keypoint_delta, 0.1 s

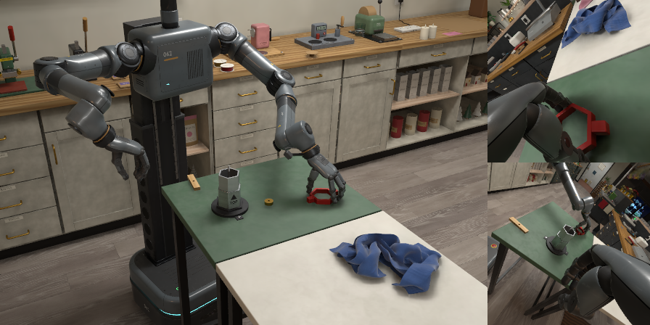R -324 696 1269, 0 100 0, 91 0 42, 14, tips 17 31 123, 25 62 125, 6 62 124, -14 62 121. L 260 905 1498, 0 100 1, -84 0 55, 85, tips 17 4 124, 28 -97 126, 6 -99 125, -17 -99 121. Base. Camera 923, 0 46 89, 100 1 0

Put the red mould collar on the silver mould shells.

R500500500t500499500i500500500m500501500r500500500 L500500500504499497497499502t500497499i500502498m500505500r500505500 B500500500
